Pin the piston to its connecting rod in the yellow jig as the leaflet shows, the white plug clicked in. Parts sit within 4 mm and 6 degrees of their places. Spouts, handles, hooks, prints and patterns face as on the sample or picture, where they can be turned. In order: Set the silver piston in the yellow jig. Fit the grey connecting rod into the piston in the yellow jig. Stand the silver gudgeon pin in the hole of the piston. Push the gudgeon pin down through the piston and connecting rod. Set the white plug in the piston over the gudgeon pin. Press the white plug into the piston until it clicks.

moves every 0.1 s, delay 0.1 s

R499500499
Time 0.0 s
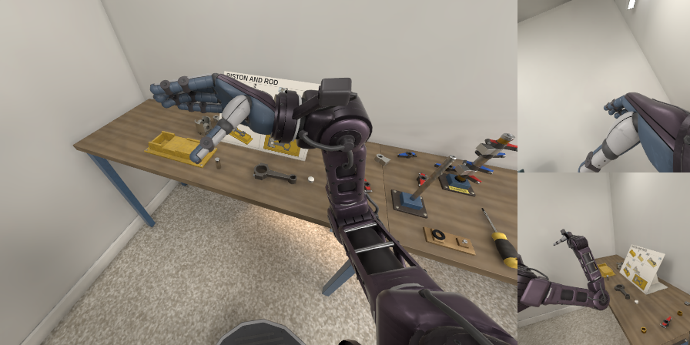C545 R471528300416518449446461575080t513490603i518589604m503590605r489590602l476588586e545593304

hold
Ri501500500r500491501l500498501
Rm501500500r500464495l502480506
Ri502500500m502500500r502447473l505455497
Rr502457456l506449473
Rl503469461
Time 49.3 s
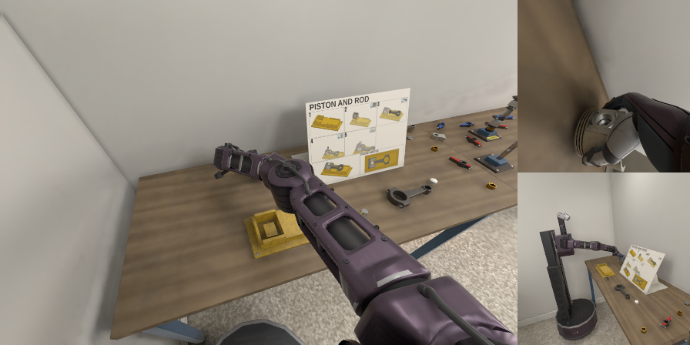C545 R494630381561579501498500600067t514501605i520579605m505581605r492533549l482533545e513571312

R502468489499498511500e540471514
R503467485498498515500e545464512
R504468481497497517500e547461508
R504470478497497519500e547462504
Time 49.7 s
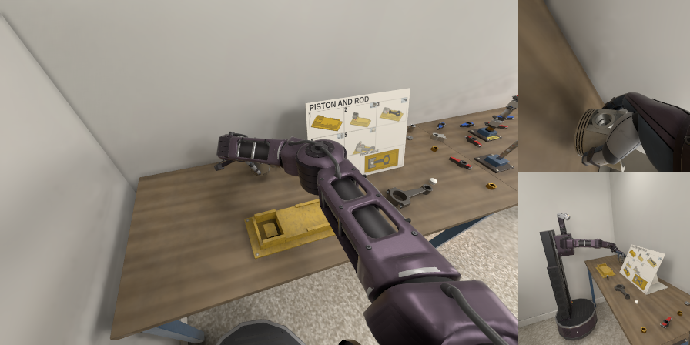C545 R494620378550586501496501600067t514501605i520579605m505581605r492534548l482534544e527562317

R504472477497497520500r500501499l500501499
R505476475497497521500
R505481473497497521500e549491492
R505487470497497521500e548495489
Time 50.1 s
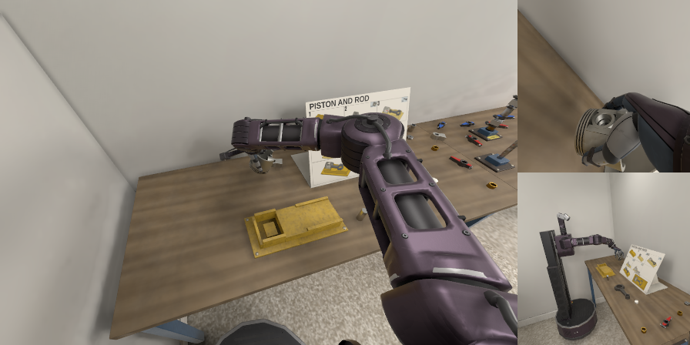C545 R495610370527596500491502600067t514501605i520579605m505581605r492535547l482535543e545550317

R504492468497497521500m500478498r499501500e545499487
R504497467497497521500
R505498466497496521500
R506499465497496521500
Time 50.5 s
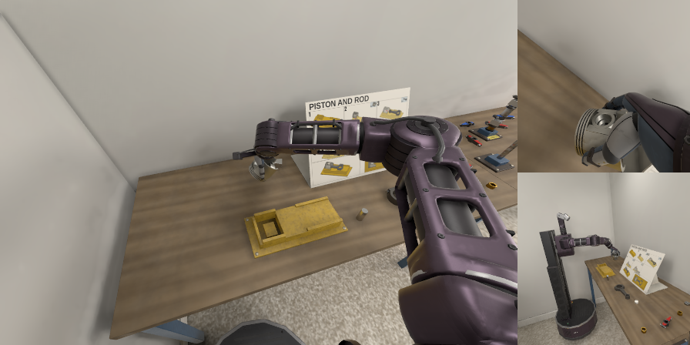C545 R496606359500600498486502599067t513501605i520579605m505581605r491535547l482535543e562549312

R505500465497497521500
R505500465497497521500
R505501465497497521500
R505500465497496520500
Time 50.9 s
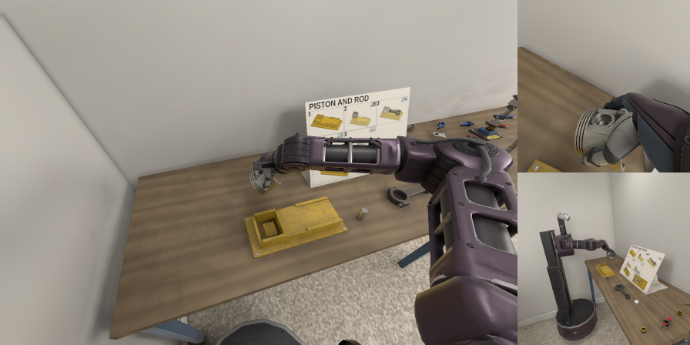C545 R498606346474596494481501598067t513501605i520579605m505581605r491536547l482535543e578555304

R505501466497496520500e532511470
R505501466497496520500e529510469
R505503466497497521500e528511467
R504505467497497520500
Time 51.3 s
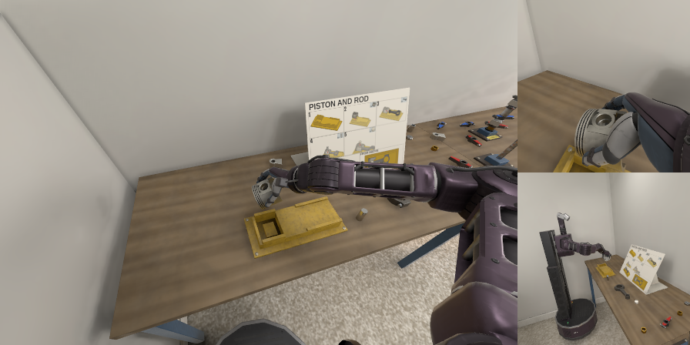C545 R499607333450586489476499597067t513501605i520579605m505581605r491536547l482535543e590560293

R504508470498497520500
R503510475498497517500
R502513481498497515500
R501512488499498511500
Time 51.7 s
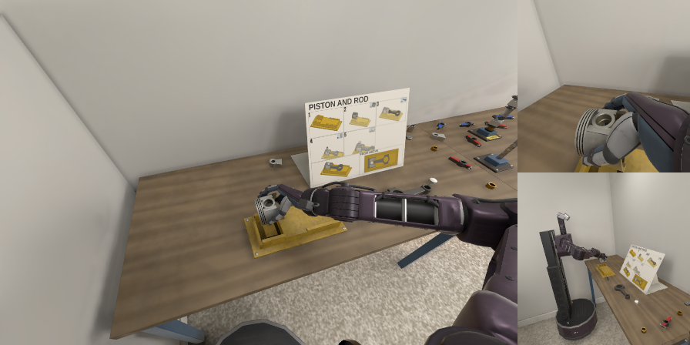C545 R500610322430570484473495596067t513501604i520579605m505581605r491536547l482535543e597566282

R500510493499499507500
R500506497
hold
R499501500
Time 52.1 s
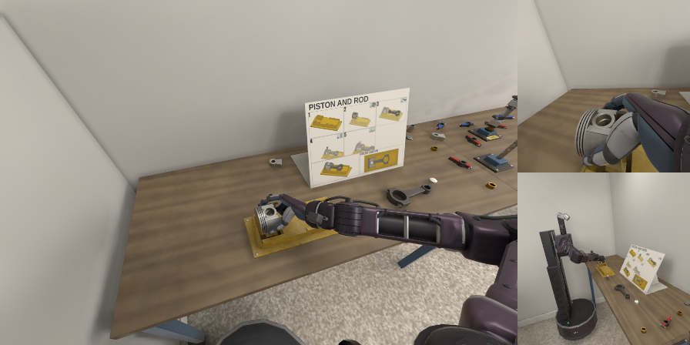C545 R500613319423561481472494596067t512501604i520579605m505581605r491536547l482535543e599570278

hold
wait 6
R500501501
R500503501500499501500
R500507502
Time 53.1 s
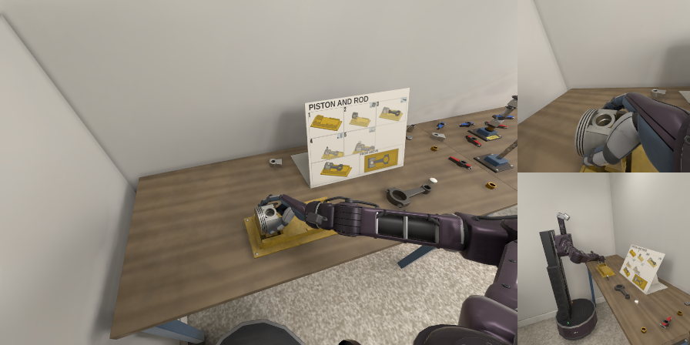C545 R500614319423561481472494596067t512501604i520579605m505581605r491536547l482535543e599570278

R500510501
R500514501501500501500
R500516500
R500516500
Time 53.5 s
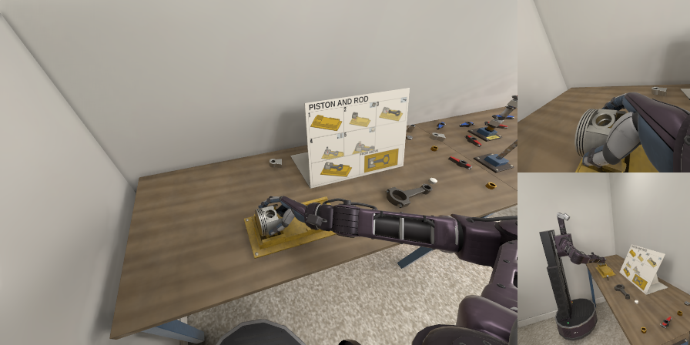C545 R501617320423560481471493596067t512501604i520579605m505581605r491536547l482535543e598572278

R500513500
R499509500
R499505499
R499502500
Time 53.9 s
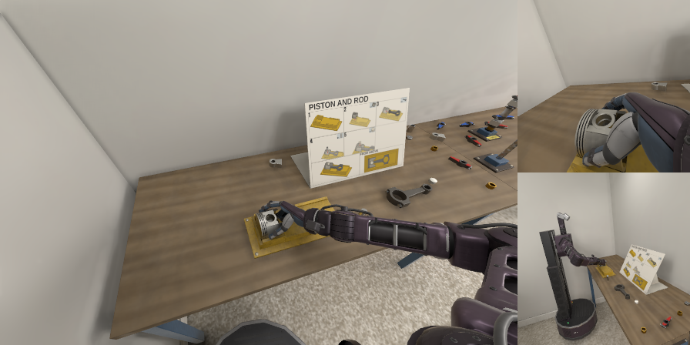C545 R501623320422560481471493596067t512501604i520579605m505581605r491536547l482535543e597576277

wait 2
Rt501532497i498483500m499484499
R499500499t500511500i499494500m500494500
Rt500499500i500501500m500501500
R499499500t500497500i500503500m500503500
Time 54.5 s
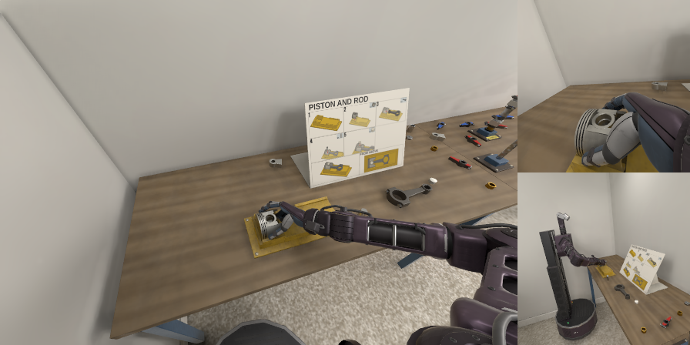C545 R501623320422560481471493596068t514500604i520580605m506581605r491536547l482535543e597576277

R501496500t500496500i500505500m500505500
R502491501t500491499i500505500m500508500r500500503l500499503
R505485501t499493499m500504500r500499503
R506480501t499496499i500503500r500500504l501499505
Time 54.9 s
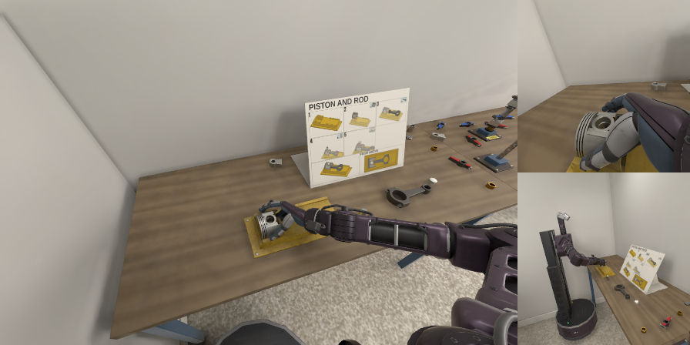C545 R501622320422560481471493596079t514494604i520585605m506587605r491535548l481535543e598575277

R506475501t499500500r500499504l500500503
R505474501r500500503
R504478501l500500501
R502485500r500500502l501500501
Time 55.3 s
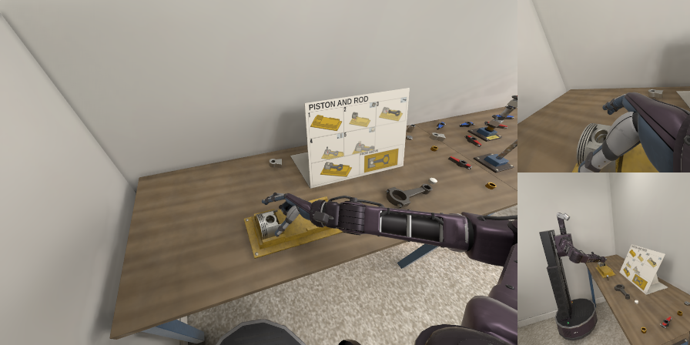C545 R504613321422560481472493596080t513490603i520588605m506588605r491535553l481534548e600568277

R501492500
hold
R499499500l500499501
Rr500499501
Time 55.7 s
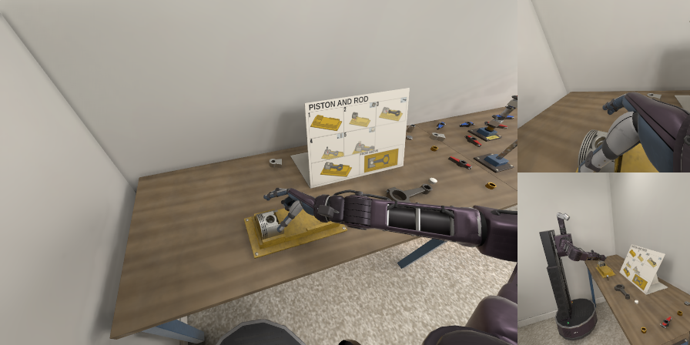C545 R505609321422560481471493596080t513490604i520588605m506588605r491534555l482534549e601564277

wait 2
R498499499500498500500t500511501i500488501m500488500
R496499498501496500500
R494498498503492500500t500513501i500489500m500489500
R492498497504489500500t500510500i500491499m500488500
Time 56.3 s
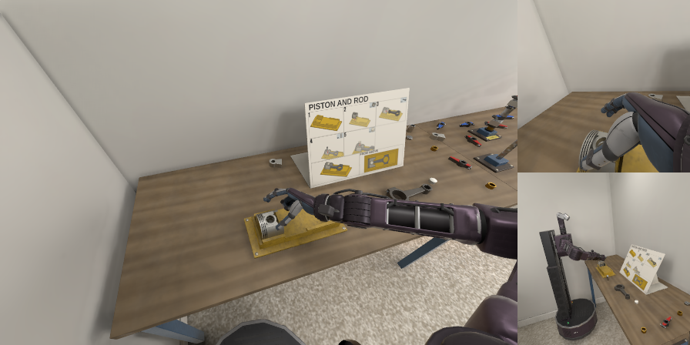C545 R504609321423560480469493595067t513499605i520578606m506579605r491534556l482533550e601563278

R491496497504487500500t500510500i500490500m500488500
R492497497504487499500t500510500i500491500m500493500
R494497498504490499500t500503500i500495500m500495500
R496499498503493499500t500503500i500497500
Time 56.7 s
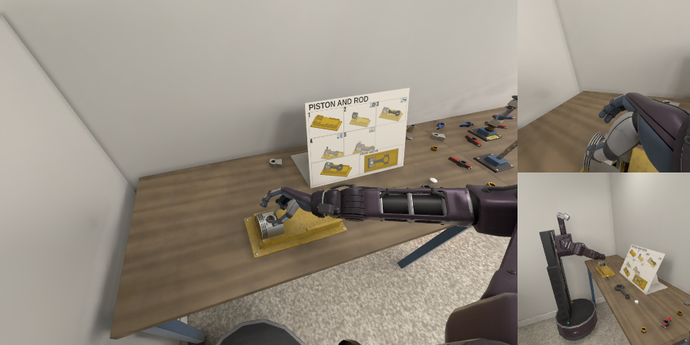C545 R502608319426561471455488589043t513511605i520566606m506567605r491534556l482533550e597555285

R497499498501496500500t500499500m500499500
Rt500509499i499494499m499496499r500500499
Rt500502500i500500499m500499500r501500500
Ri500501500
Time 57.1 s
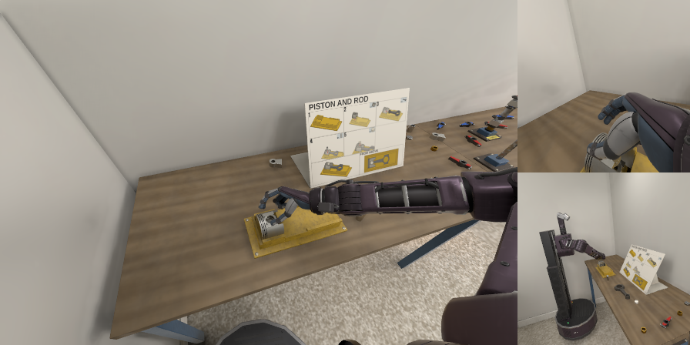C545 R501608319429562468449486585037t513514605i520562605m505564605r491534555l482533550e595551288

Rt500498500
Rm500501500
Rr499500500
B500499500
B500495501
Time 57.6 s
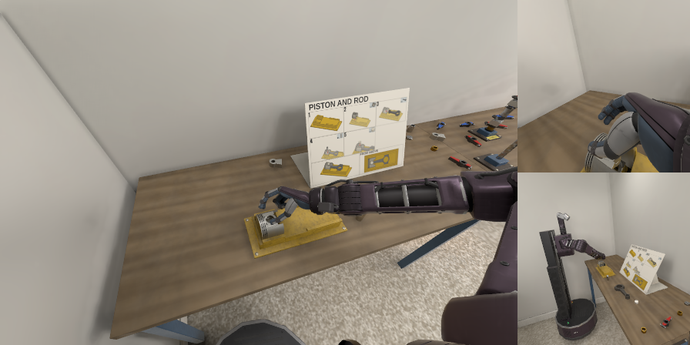C545 R501608319429562468449486585036t513515605i520563605m505564605r492533555l482533550e595551288

B501490502
B502484503
B503479504
B504474505
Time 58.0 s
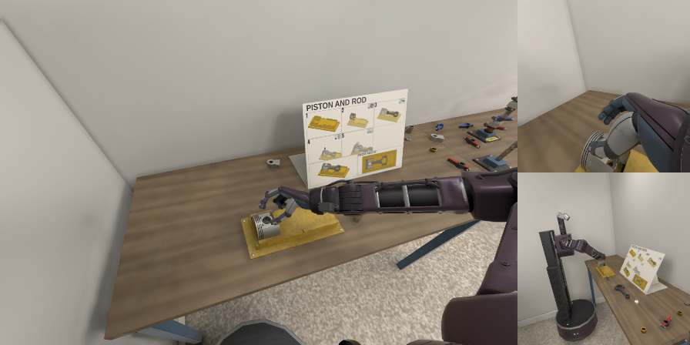C545 R501608319429562468449486585036t513515605i520563605m505564605r491533555l482533550e594551288

B504469506
B505464506
B505459507
B506454508
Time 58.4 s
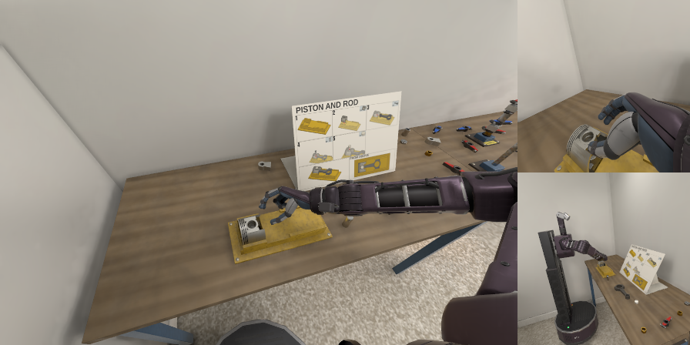C545 R501608319429562468449486585036t513515605i520563605m505564605r491533555l482533550e594551287

B506451509
B507447510
B508444511
B509440511
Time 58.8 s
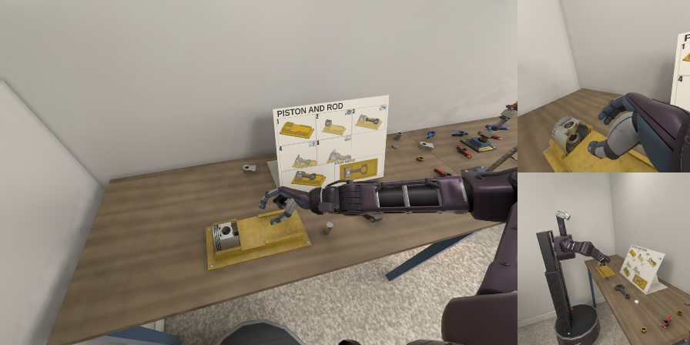C545 R501608319429562468449486585036t513515605i520563605m505564605r491533555l482533550e593551287

B509438511
B508436512
B509433513
B509433512
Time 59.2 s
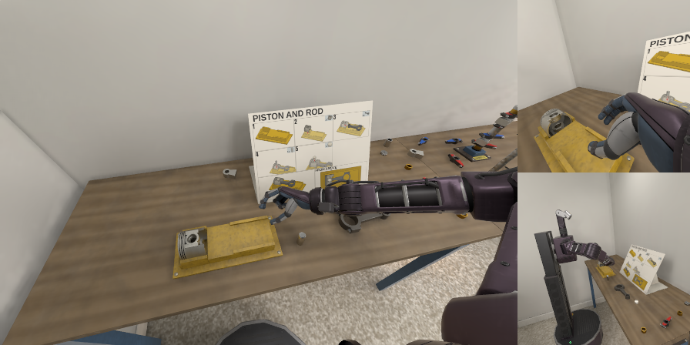C545 R501608319429562468449486585036t513515605i520563605m505564605r491533555l482533550e592551287

B509432512
B509431513
B510431513
B510431513
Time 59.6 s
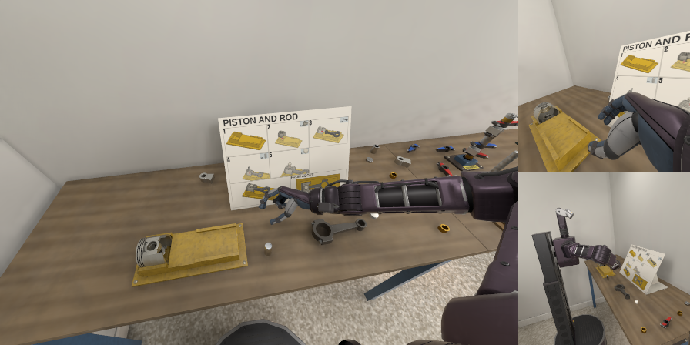C545 R501608319429562468449486585036t513515605i520563605m505564605r491533555l482533550e592551287

B509433512
B509434512
B509435512
B509436512
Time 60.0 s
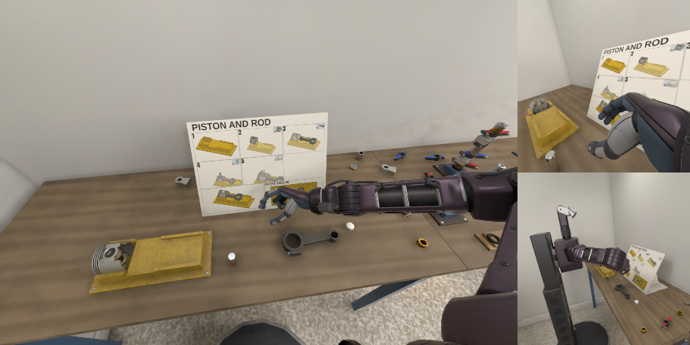C545 R501608319429562468449486585036t513515605i520563605m505564605r491533555l482533550e592551287

B508439511
B508442511
B507447510
B507450509
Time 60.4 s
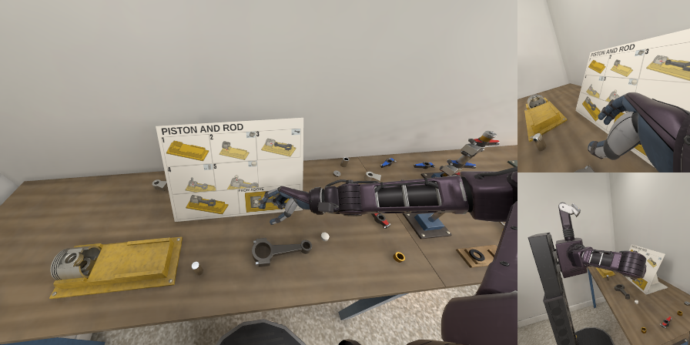C545 R501608319429562468449486585036t513515605i520563605m505564605r491533555l482533550e592551287

B506454508
B506457508
B505462507
B504467506
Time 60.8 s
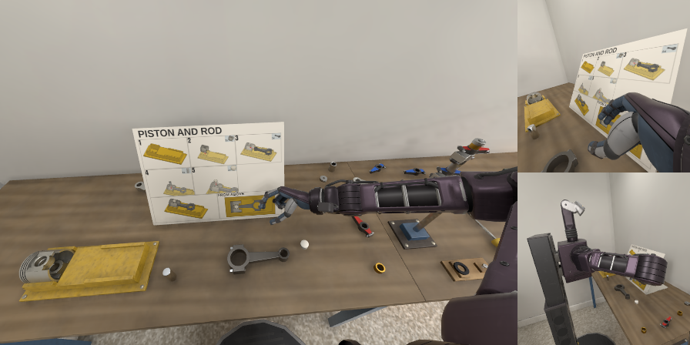C545 R501608319429562468449486585036t513515605i520563605m505564605r491533555l482533550e593551287

B503472505
B503477505
B502482504
B502488502
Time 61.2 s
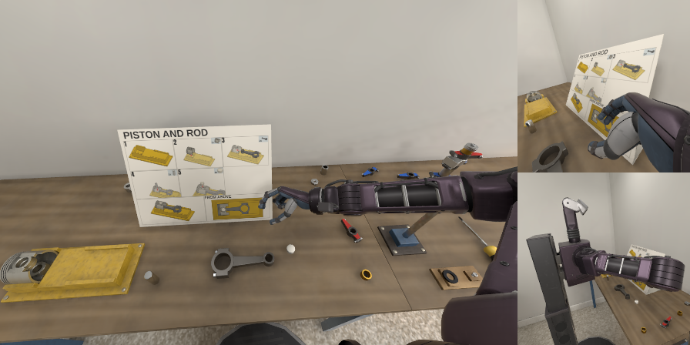C545 R501608319429562468449486585036t513515605i520563605m505564605r491533555l482533550e594551288

B501494501
hold
hold
hold
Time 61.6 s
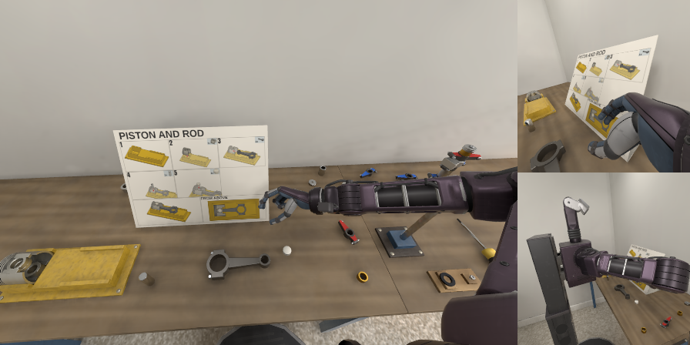C545 R501608319429562468449486585036t513515605i520563605m505564605r491533555l482533550e595551288

hold
hold
R498500499501498500500
R497500498501496500500
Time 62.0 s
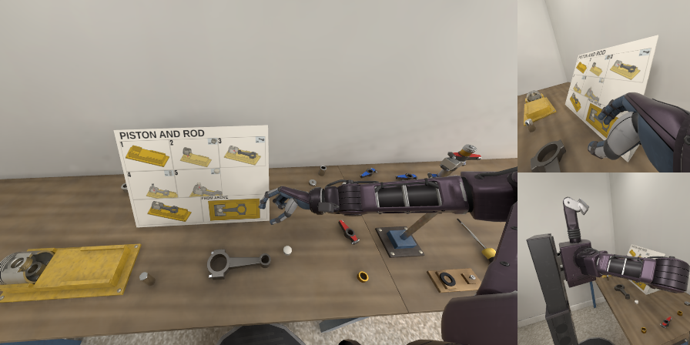C545 R501608319429562468449486585036t513515605i520563605m505564605r491533555l482533550e595551288

R495501497503492500500
R493502496504488500500
R491503495505484500500
R490502494506481500500e480489520
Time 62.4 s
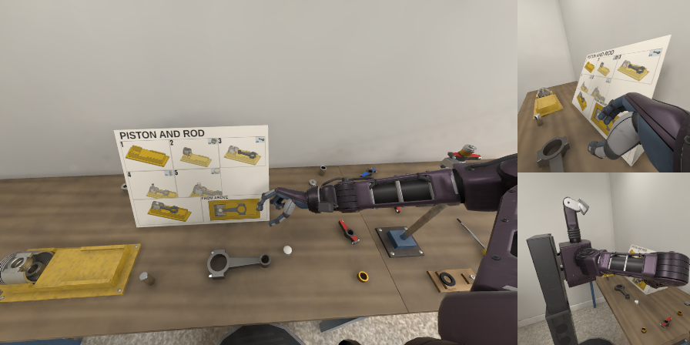C545 R499608318433563462440482578036t513515605i520563605m505564605r491533555l482533550e592548291

R490502493506480500500e481494518
R490502492506479500500e481498517
R490502492506479500500e483499515
R489501493507479501500e483501514
